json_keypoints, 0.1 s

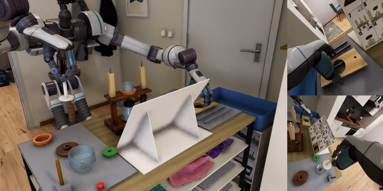R 814 -314 372, 0 0 -100, 70 71 -1, 2, tips 21 46 153, 31 71 155, 6 65 153. L 825 415 71, 0 0 -100, -100 4 0, 106, tips 21 5 154, 34 -121 155, 9 -121 154. Base. Camera 1548 -568 588, -72 58 -38, 64 77 -3
{"right": {"points": [814.9, -313.5, 491.9, 806.6, -321.9, 371.9, 822.2, -306.0, 371.8], "thumb": [21.2, 45.6, 152.9], "index": [30.6, 71.4, 154.7], "middle": [5.7, 65.2, 152.7]}, "left": {"points": [825.6, 415.5, 190.6, 762.4, 417.9, 70.9, 887.8, 413.0, 70.3], "thumb": [21.3, 5.0, 153.6], "index": [33.7, -120.9, 154.7], "middle": [9.1, -120.9, 154.2]}, "base": [0.0, 0.0, 0.000]}

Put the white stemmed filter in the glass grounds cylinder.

{"right": {"points": [798.8, -269.7, 519.8, 791.2, -276.3, 399.9, 805.2, -262.1, 399.8], "thumb": [23.7, 53.9, 150.6], "index": [29.8, 64.2, 152.5], "middle": [5.7, 65.0, 152.6]}, "left": {"points": [825.5, 415.5, 190.8, 762.4, 417.9, 71.1, 887.8, 413.0, 70.6], "thumb": [21.3, 4.9, 153.6], "middle": [9.1, -121.5, 154.2]}}
